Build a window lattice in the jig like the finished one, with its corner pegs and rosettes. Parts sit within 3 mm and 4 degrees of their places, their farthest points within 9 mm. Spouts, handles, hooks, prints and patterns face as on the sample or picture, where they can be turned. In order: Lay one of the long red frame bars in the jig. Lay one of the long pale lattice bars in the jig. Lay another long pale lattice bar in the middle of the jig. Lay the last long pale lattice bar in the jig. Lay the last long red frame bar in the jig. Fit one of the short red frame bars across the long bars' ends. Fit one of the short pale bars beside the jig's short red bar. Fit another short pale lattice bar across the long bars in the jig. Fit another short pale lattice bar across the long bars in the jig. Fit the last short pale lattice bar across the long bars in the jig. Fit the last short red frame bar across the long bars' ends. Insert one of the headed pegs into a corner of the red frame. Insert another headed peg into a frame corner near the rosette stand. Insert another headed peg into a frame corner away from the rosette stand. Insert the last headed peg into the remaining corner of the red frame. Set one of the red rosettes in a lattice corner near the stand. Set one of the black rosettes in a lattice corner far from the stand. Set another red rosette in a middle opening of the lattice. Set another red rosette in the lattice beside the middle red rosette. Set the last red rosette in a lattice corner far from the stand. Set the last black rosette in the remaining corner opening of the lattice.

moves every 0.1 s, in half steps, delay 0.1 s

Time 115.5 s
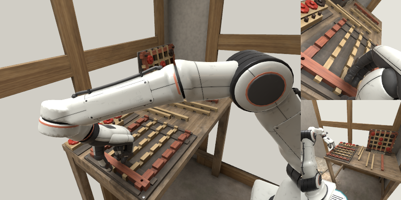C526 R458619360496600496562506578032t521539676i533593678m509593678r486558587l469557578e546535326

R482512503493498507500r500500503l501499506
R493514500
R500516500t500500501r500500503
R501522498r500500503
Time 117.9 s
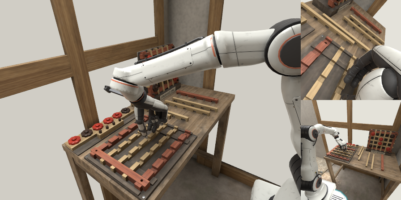C526 R494615405495600495561507579026t521543676i533590678m509590678r486557594l470556585e572521337

R567498581504500498500
R567498581
R568498579504502498500
R569498582505502496500
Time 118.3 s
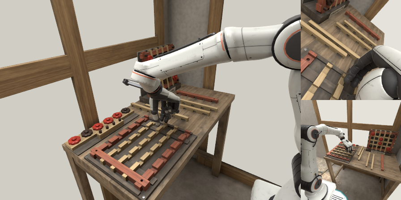C526 R511614425496600496561505579026t521543676i533590678m509590678r486557594l470556585e578519340

R569498582
R569498582504500498500
R569498582
R568498584506500499500
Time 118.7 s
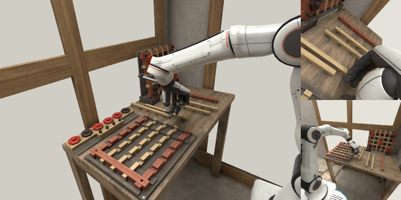C526 R524615441498600497561504579026t521543676i533590678m509590678r486557594l470556585e581519344

R566498583
R567498581504500498500
R567498581504500498500
R565498580
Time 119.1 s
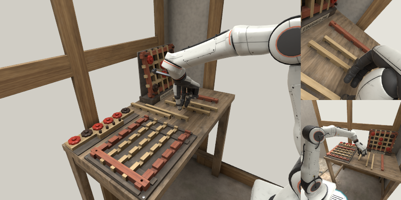C526 R539615459498600498561503580026t521543676i533590678m509590678r486557594l470556585e583520350

R560504574506500499500
R552514564
R533526540504500498500
R515530517
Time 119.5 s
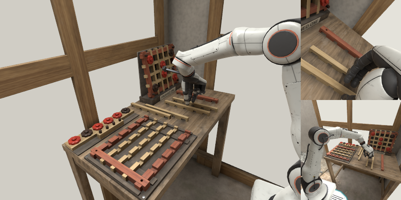C526 R551619472499600499560501580026t521543676i533590678m509590678r486557594l470556585e584523357

R502520504
hold
hold
hold
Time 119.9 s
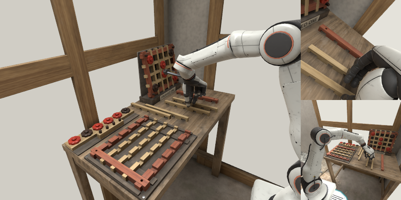C526 R551621473499600500560500580026t521543676i533590678m509590678r486557594l470556585e584523358

hold
hold
hold
R499500497
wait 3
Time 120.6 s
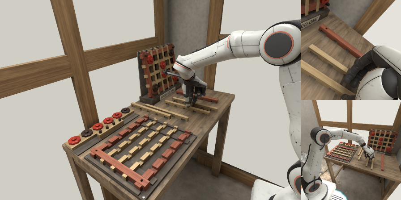C526 R551621473499600501560500580026t521543676i533590678m509590678r486557594l470556585e584523358

R507514500
R509532501502500501500
R506536502
R502526501
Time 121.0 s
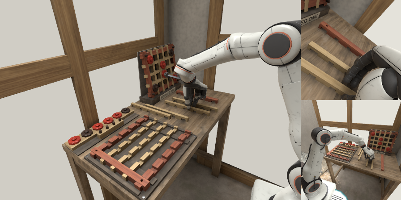C526 R552626473499600501560500580026t521543676i533590678m509590678r486557594l470556585e583524359

R501514498
hold
hold
Rt500502500i500498500m500497500
Rt500505500i500496500m500495500
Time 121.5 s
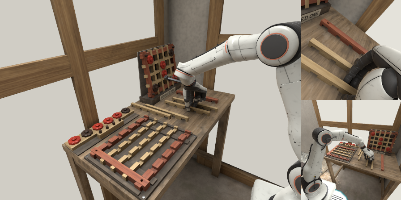C526 R552629473499600501560500580026t521543676i533590678m509590678r486557594l470556585e583524360

Ri500495500m500495500
Rt500504500i500495500m500495500
Rt500504500i500495500m500495500
Rt500499500i500498500m500498500
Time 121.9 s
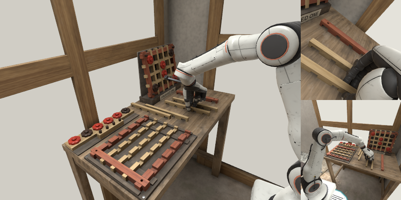C526 R552628473499600501560500580016t521547677i533584678m509584678r486557594l470556585e583524360

Rt501511496i499495498m499495497r500501498l500500498
Rt502524492i498490496m499490495r500500496l501500496
Rt504534487i498486494m499486493r500500496
Rt504532488r500500496l501501496
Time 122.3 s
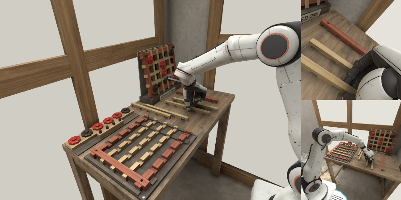C526 R552628473499600501560500580013t521549676i533583678m509583678r486557591l470556582e583524360

Ri498485494m499485493r500500496l501501496
Rt503531488r500500496
Rr500501496l500501497
Rr500501496l500501497
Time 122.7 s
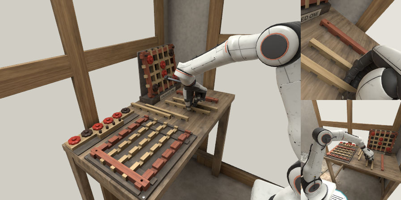C526 R552629473499600501560500580012t521550676i534583677m509583678r486557586l470557578e583524360

R501494498
R501474498r499501496l500501497
R499454497
R494438487
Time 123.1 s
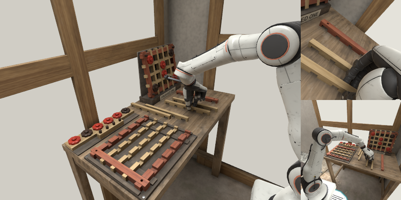C526 R552625473499600501561500580012t521550676i534583677m509583678r486558582l470558574e584523358

R482438472r500502498l500501498
R462456447
R445482422501500498500
R437496410r499502499
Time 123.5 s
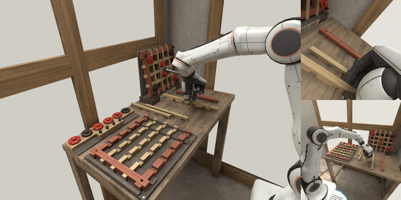C526 R544614463499600502561499580012t521550676i534583677m509583678r486560580l469560572e585520350

R435500409
R435500409498500499500
R435500409499500497500
R437500410
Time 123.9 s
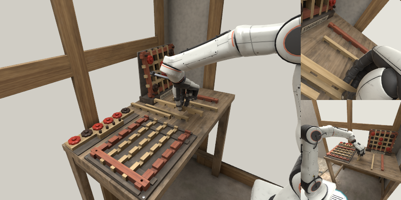C526 R529614443501600504561497579012t521550676i534583677m509583678r485561579l469560572e583518343

R435502409
R435500409498500499500
R437500410
R437500410
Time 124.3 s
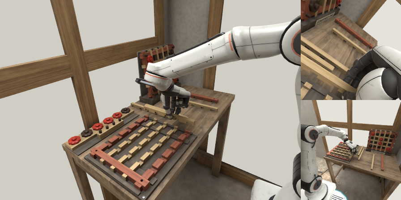C526 R516614426502600504561495579012t521550676i534583677m509583678r485561579l469560572e580518338

R435500409500500500500
R436500411
R435502409
R435502409498500499500
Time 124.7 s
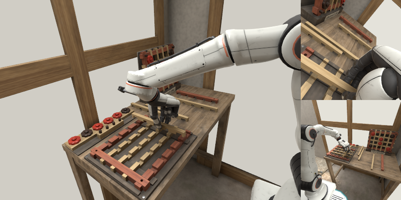C526 R502614407502600506561494579012t521550676i534583677m509583678r485561579l469560572e574520335

R437500410
R437500412
R437500412497500501500
R440502416498500499500
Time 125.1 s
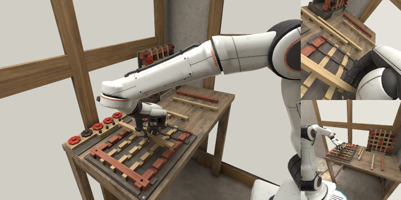C526 R485614385503600506561493579012t521550676i534583677m509583678r485561579l469560572e564523331

R446504425
R462514447499500502500
R482524472
R495518490
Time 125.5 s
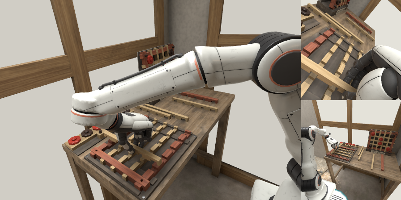C526 R476617373504600506562492578012t521550676i534583677m509583678r485561579l469560572e557527328

hold
R503498502
Rt504531488i497484494
hold
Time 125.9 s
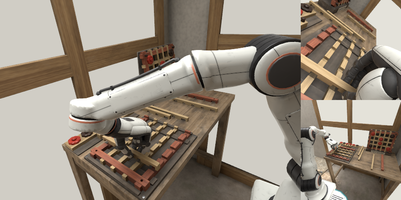C526 R476618373504600506561493579012t521550676i534583677m509583678r485561579l469560572e556527328

hold
hold
R503498502
hold
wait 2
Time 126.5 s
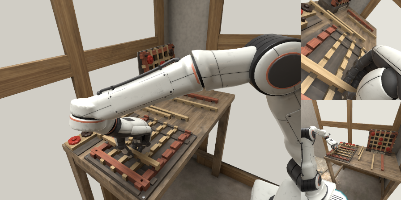C526 R476618373504600506561493579012t521550676i534583677m509583678r485561579l469560572e557527328

R503500499504500498500
R501502498507500497500
R501502498506500499500
R503502499
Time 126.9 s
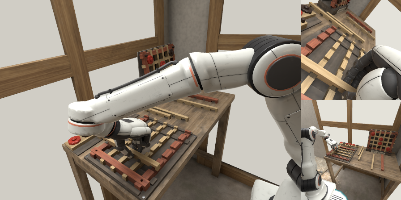C526 R476619373505599509561490578012t521550676i534583677m509583678r485561579l469560572e555528328

R502504501
R502504501
R503504499
R504504500
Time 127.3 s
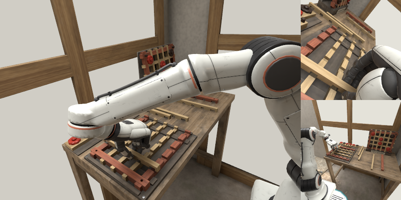C526 R476620373505599509561490578012t521550676i534583677m509583677r485561579l469560572e555528328

hold
hold
R504498500
R504492500
R503492499
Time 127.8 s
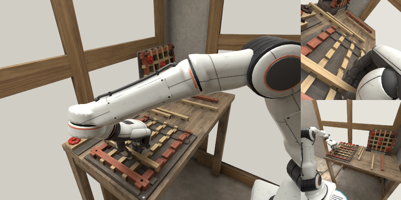C526 R476620373505599509561490578012t521550676i534583677m509583677r485561579l469560572e555528328

hold
R502500501
R502504501
R504506500
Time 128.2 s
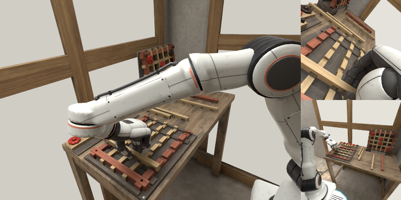C526 R476620373505599509561490578012t521550676i534583677m509583677r485561579l469560572e555528328

R504504500
hold
R502500501
hold
